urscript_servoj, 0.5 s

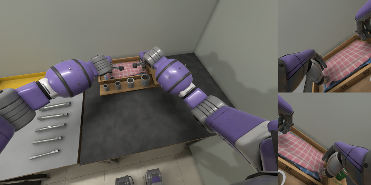R joints 53 18 -32 83 7 -60 33, 631 -136 76, 20 0 -98, 98 0 20, 26, tips 15 26 124, 21 68 125, 4 67 125, -13 68 122. L joints 80 23 -81 78 17 -57 72, 633 53 74, 21 0 -98, -98 2 -21, 27, tips 15 -26 124, 21 -68 125, 4 -68 125, -13 -68 121. Torso joints 479. Base. Head -11 56. Camera 132 -14 556, 55 -11 -83, -20 -98 0
servoj([0.9186, 0.3136, -0.5633, 1.4505, 0.1173, -1.0555, 0.5704]) # right
rq_move(185) # right
set_thumb([0.015, 0.026, 0.124]) # right
set_index([0.021, 0.068, 0.125]) # right
set_middle([0.004, 0.067, 0.125]) # right
set_ring([-0.013, 0.068, 0.122]) # right
servoj([1.3913, 0.3956, -1.4189, 1.3568, 0.2961, -1.0004, 1.2512]) # left
rq_move(185) # left
set_thumb([0.015, -0.026, 0.124]) # left
set_index([0.021, -0.068, 0.125]) # left
set_middle([0.004, -0.068, 0.125]) # left
set_ring([-0.013, -0.068, 0.121]) # left
set_torso([0.479])
set_base([0.000, 0.000, 0.0000])
set_head([-0.2004, 0.9804])

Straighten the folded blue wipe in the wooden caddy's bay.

servoj([0.7625, 0.4900, -0.4674, 1.8741, 0.2109, -1.2800, 0.5769]) # right
servoj([1.4684, 0.5696, -1.4681, 1.3850, 0.5376, -0.7565, 0.8699]) # left
set_base([0.000, 0.000, -0.0003])
